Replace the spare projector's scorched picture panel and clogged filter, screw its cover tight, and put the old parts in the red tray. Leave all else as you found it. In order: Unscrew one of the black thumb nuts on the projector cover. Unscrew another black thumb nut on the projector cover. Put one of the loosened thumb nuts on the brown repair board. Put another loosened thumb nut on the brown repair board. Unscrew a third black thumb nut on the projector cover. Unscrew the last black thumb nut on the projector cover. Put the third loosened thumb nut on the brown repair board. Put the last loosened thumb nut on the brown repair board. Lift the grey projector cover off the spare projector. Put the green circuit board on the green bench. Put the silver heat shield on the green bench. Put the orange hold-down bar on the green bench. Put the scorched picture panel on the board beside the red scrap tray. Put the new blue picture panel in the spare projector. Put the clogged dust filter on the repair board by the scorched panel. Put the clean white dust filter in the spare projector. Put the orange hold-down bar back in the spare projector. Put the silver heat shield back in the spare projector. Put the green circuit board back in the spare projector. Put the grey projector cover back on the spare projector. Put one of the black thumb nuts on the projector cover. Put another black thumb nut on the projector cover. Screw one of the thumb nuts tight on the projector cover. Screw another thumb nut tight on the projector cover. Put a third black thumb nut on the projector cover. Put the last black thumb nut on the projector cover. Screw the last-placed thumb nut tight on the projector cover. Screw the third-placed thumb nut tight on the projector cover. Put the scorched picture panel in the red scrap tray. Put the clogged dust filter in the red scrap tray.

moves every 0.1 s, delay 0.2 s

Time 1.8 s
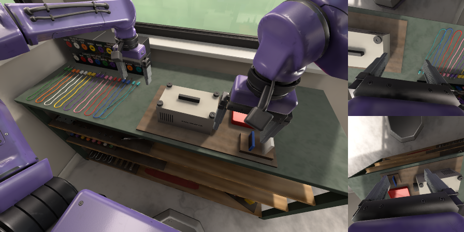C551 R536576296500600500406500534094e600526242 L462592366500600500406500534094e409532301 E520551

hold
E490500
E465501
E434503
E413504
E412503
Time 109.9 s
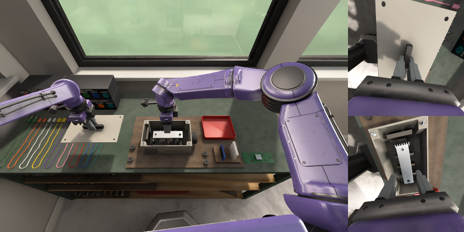C552 R491645345500600500499500600053e560558310 L407643342500600500499500600014e377564267 E494552

R500506500
R500513500
R500526500
R500535500
R500538499
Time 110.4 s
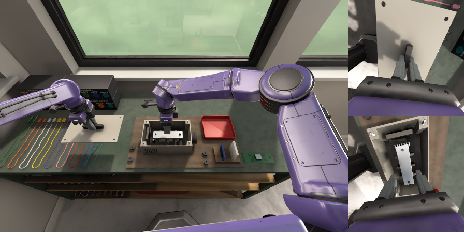C552 R490649345500600500499500600053e559560311 L407643342500600500499500600014e377564267 E494552

R500534499
R501527500
R501521500
R501513499
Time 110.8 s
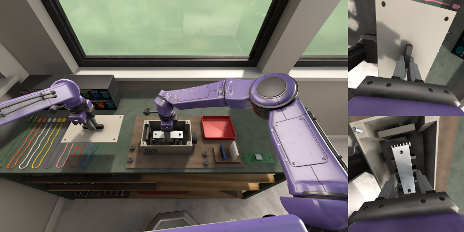C552 R491661345500600500499500600053e557567312 L407643342500600500499500600014e377564267 E494552

hold
hold
R500500500
hold
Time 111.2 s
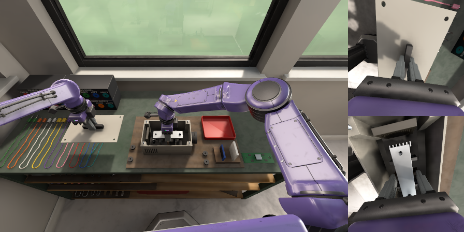C552 R491665345500600500499500600053e557569312 L407643342500600500499500600014e377564267 E494552

hold
R500500499500500500482
hold
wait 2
R500496500
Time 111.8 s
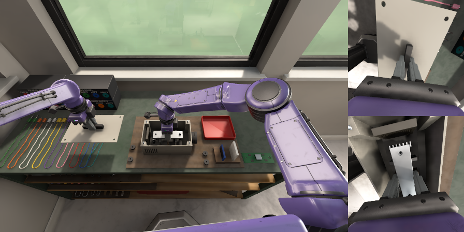C552 R491665345500600500499500600039e557569312 L407643342500600500499500600014e377564267 E494552

R500490500500500500494
R500480500
R500470500
R506462500
R517458499
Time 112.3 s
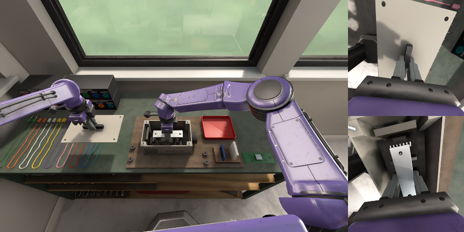C552 R491661345500600500499500600039e558566312 L407643342500600500499500600014e377564267 E494552

R533464500
R549478500
R561492499
R566500499
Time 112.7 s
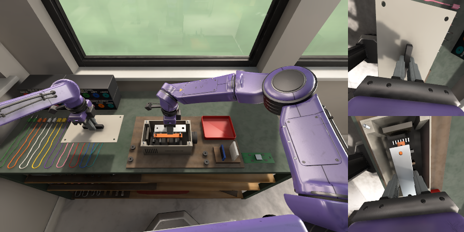C552 R497648345500600500499500600039e569558310 L407643342500600500499500600014e377564267 E494552

R566502499e549492483
R566502499
R566501498
R566501498
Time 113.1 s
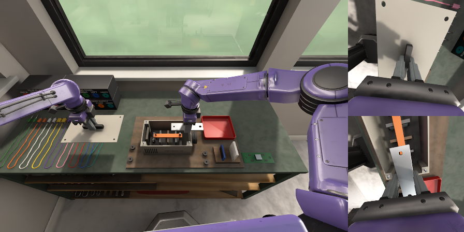C552 R519647345499600500499500600039e586555304 L407643342500600500499500600014e377564267 E494552

R567502499
R567503499
R567502499
R567502499
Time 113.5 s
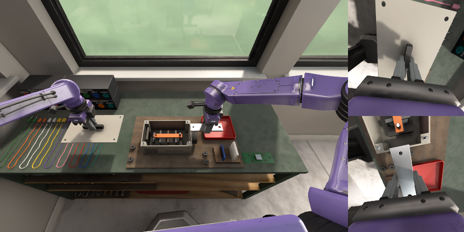C552 R542648344499600500499500600039e602555295 L407643342500600500499500600014e377564267 E494552

R567502499
R567502499
R567502499
R567502499
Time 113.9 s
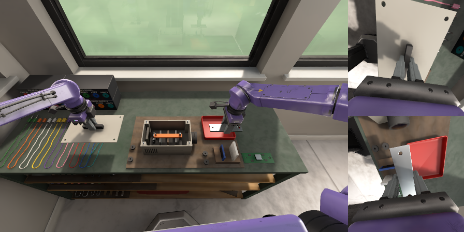C552 R564649344499600500499500600039e614558284 L407643342500600500499500600014e377564267 E494552

R567503499
R566505499
R562514499
R554528499
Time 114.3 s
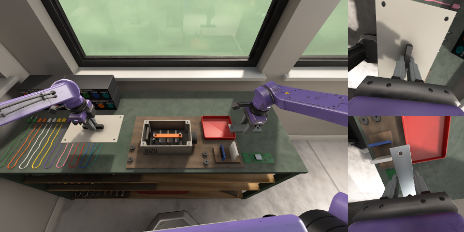C552 R587649344499600500499500600039e622562273 L407643342500600500499500600014e377564267 E494552

R541543500
R525555500
R511559500
R503557500
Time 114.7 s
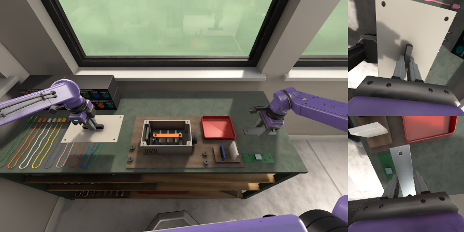C552 R604660344499600499499501600039e623567273 L407643342500600500499500600014e377564267 E494552

R500548500
R500537500
R500526500
R500518500
